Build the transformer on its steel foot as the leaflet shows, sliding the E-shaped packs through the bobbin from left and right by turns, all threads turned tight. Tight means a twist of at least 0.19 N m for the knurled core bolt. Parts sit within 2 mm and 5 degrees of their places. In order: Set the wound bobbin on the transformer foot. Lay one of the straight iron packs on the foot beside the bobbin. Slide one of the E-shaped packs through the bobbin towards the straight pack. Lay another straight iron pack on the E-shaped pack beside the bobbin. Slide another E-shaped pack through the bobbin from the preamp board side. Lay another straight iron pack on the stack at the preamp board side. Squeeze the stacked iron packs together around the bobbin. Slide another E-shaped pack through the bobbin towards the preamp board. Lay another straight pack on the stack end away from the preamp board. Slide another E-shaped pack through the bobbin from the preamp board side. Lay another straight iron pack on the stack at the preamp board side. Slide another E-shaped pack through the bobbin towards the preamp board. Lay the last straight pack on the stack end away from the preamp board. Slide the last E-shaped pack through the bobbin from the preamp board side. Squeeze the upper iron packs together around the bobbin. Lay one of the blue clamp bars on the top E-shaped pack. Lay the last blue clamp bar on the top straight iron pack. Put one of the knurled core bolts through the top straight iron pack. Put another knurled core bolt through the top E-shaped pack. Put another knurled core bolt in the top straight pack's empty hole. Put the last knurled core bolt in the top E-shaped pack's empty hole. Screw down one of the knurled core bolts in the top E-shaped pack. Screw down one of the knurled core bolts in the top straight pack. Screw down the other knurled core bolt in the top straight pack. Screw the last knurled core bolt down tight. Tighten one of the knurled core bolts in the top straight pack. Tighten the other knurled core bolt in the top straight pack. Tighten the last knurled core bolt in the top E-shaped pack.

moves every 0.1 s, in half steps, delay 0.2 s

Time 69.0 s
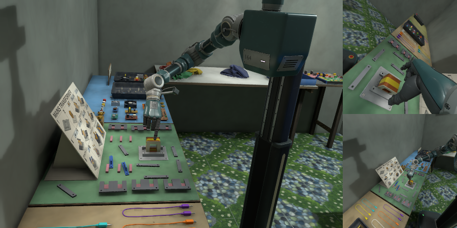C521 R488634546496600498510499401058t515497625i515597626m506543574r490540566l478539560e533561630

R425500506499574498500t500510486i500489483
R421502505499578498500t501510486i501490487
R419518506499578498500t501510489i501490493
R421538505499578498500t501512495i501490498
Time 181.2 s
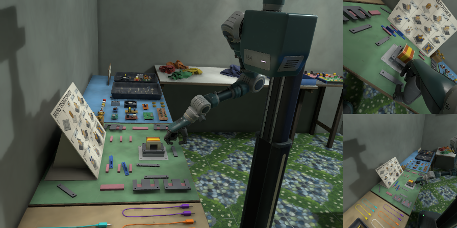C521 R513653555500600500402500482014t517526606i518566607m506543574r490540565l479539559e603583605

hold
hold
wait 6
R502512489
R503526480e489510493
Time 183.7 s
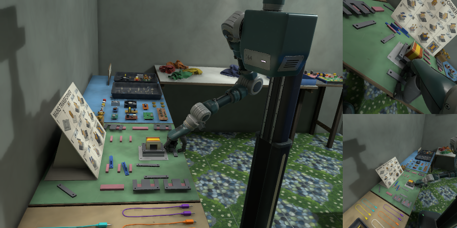C521 R513661552500600500402500482009t518530607i518564608m506543574r490540566l479539560e600585603

Rt500502500i501495500
Rt500503500i501495500
Rt500500499i500499500
Rt500501498i500498498m500500499r500500499l500500499
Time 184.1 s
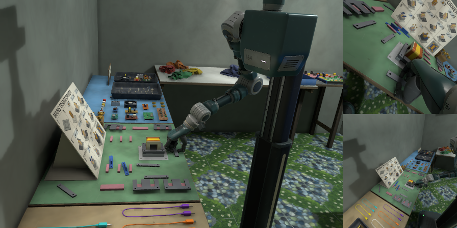C521 R513661552500600500402500482005t518532607i519560608m506543574r490540566l479539560e600585603

Rt500503498i500496498m500500497r500500497l501500497
hold
Rt501504499i501495499m500500497r500500497l501501497
Ri501495498m500500497r500500497
Rm500500497r500500497l500500498
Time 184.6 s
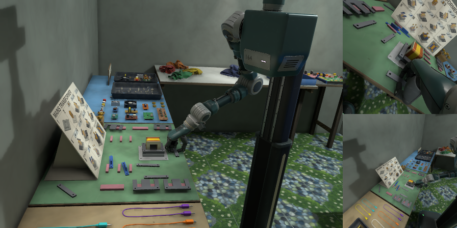C521 R513661552500600500402500482004t518532606i518560608m506544572r490540564l479539557e600585603

Rm500500497r500500497l500500498
R502494499
R500482500t500503498m500500497r500501497l500501498
R495460498500494500500
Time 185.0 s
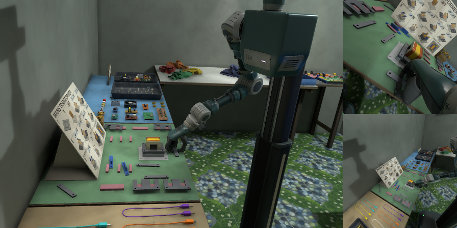C521 R513661552500600500402500482004t518533606i518559608m506544568r490540560l479540555e600585603

R488440496500482500500m500500497r500501498l500501498
R476420494500466500500
R467400491500448500500
R462408488500434500500m500501499r500501499l500501499
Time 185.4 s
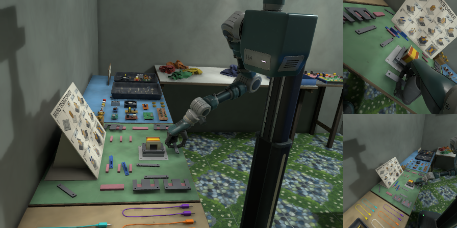C521 R512654552500600500403500476004t518533607i518559608m506544565r490541558l478541552e597583609

R459438487499426498500
R458468485499424498500e322402573
R456486484497422499500t499503498r499502499e317392541
R458496483497424499500e319388512
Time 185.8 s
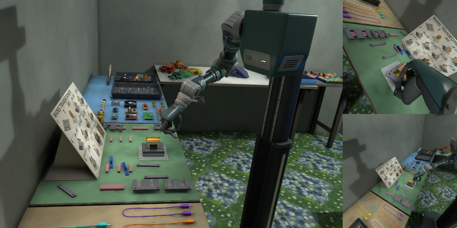C521 R505636551500600500424500436004t518533607i518559608m506544563r490542556l478542551e568568633

R459498492500436500500e356408490
R461500499501444502500e408448480
R465502498501444502500e449492478
R466502493500440500500e471530472
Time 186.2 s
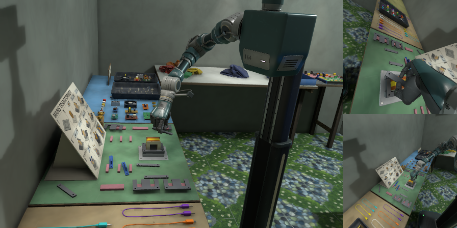C521 R497635548502600500468501405004t518533607i518559608m506545563r489543556l478542551e533548636

R474508488497448499500
R486522490497466499500
R496526495498484501500
hold
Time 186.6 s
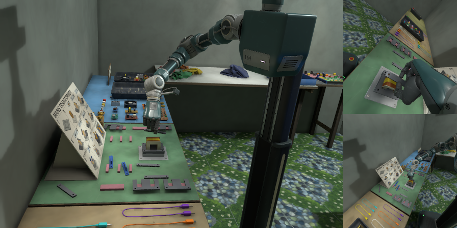C521 R490636548501600501505501400004t518533607i518559608m506545563r489543556l478542551e525552631

hold
hold
hold
hold
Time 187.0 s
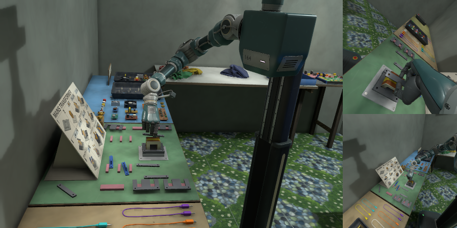C521 R488640547501600499516499401004t518533607i518559608m506545563r489543556l478542551e525556628

Re508510497
Re524528496
R504500499e536544493
Re543552489
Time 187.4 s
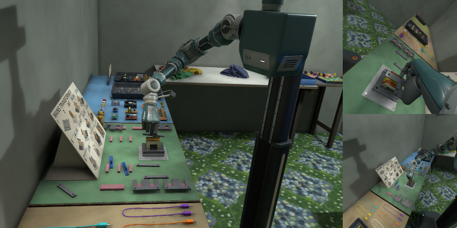C521 R488639547501600500516499401004t518533607i518559608m506545563r489543556l478542551e526557628

Re545554484
R503498501502500499500e545556477
R503500501e545558471
Re547558464
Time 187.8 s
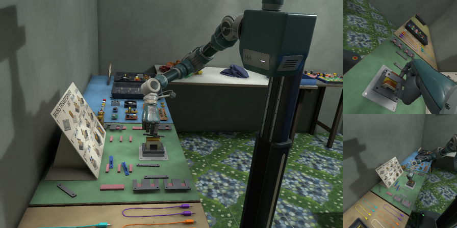C521 R488640547501600499516499401004t518533607i518559608m506545563r489543556l478542551e534567626

Re544558458
Re542556453
R504500499e533542461
Re515518482
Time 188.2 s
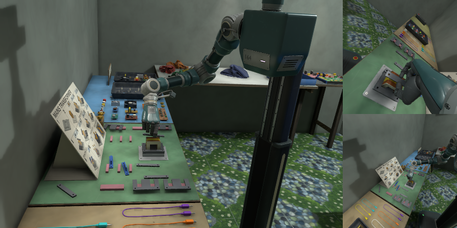C521 R488640547501600500516499401004t518533607i518559608m506545563r489543556l478542551e544580618

hold
hold
hold
hold
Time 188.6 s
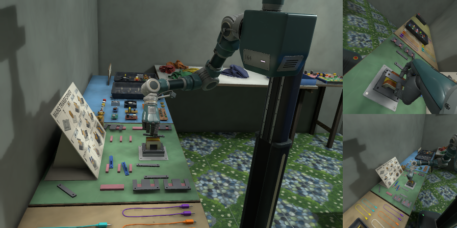C521 R488640547501600500516500401004t518533607i518559608m506545563r489543556l478542551e549585613

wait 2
R501504497
R502512495
R502514495
R501512496
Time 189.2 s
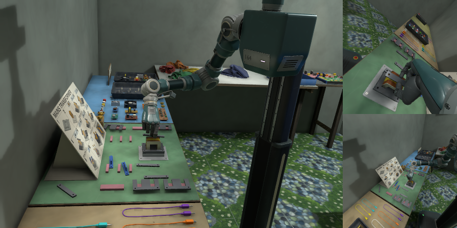C521 R488641547501600500516500401004t518533607i518559608m506545563r489543556l478542551e548585613

hold
R503502497
hold
hold
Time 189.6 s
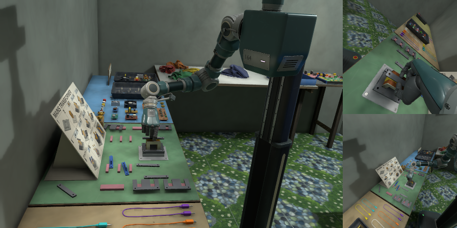C521 R488643546501600500516500401004t518533607i518559608m506545563r489543556l478542551e548586612

hold
hold
R503498501
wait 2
R504500499
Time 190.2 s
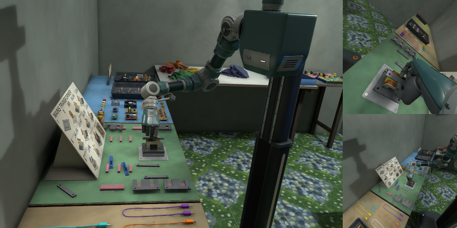C521 R488643546501600500516500401004t518533607i518559608m506545563r489543556l478542551e548586612

hold
hold
Rt500502499i500497499
Rt500500501i500499500
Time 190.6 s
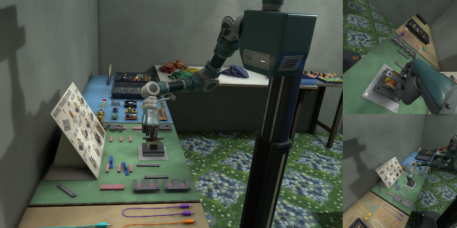C521 R488643546501600500516500401004t518533606i518559608m506545563r489543556l478542551e548586612

Rt500499500i500501500
Rt500498500i500502500
Rt500497500i500503500
Rt500496500i500505499m500500502r500499501l500499501
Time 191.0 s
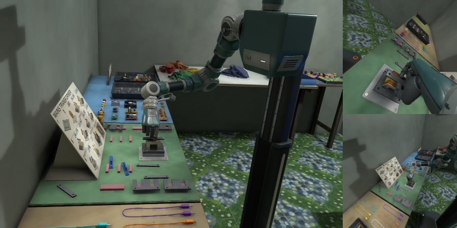C521 R488643546501600500516500401005t518532607i518560608m506545563r489543556l478542551e548586612

Rt500496500i499506500m500499506r500499502l501498504
Ri499504500m500500506r500498506l500499503
Rm500500506r500499504l501498505
Rm500500505r501497504l500500503
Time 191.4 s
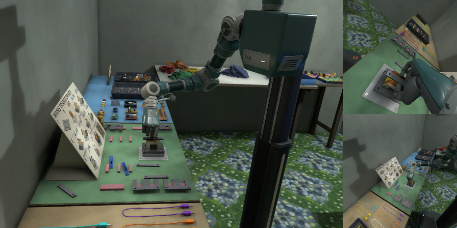C521 R488643546501600500516500401012t518528607i518565608m506544566r490542557l478541552e549586612

Rm500499504r501498504
Rr500499503l501500502
Rr500501503l501499503
Rm500500501
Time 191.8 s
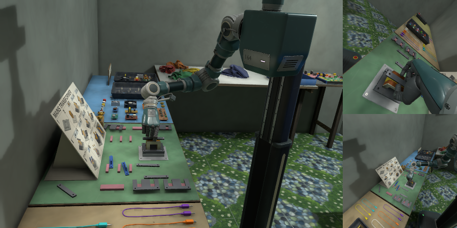C521 R488643546501600500516500401013t518527607i517567608m506543573r491539564l478540557e549586612

hold
R502490499500502500500t499495500i499505499
R502474499497506499500t498490500i499511499
R503470501497514497500t497486507i498515507
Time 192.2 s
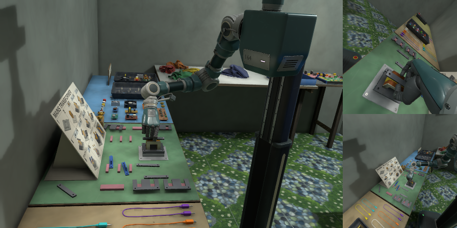C521 R488643546501600500516500401014t518527607i517567608m506543574r490540566l479539560e549586612

R501478502495526493500t498485513i498517516
R503488501492534490500t499484516i499514516
R503490501492538490500t502482510i500516508
R503492501492538490500t503484504i501514501
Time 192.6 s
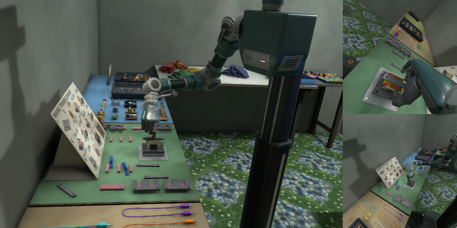C521 R488638546505600496501496400041t515509617i514588621m506543574r490540566l479539560e551586613

R503494501491540488500t501489500i501511499
R503494501491542488500t498493499e543514484
R503494501491542488500
R503496501490544489500
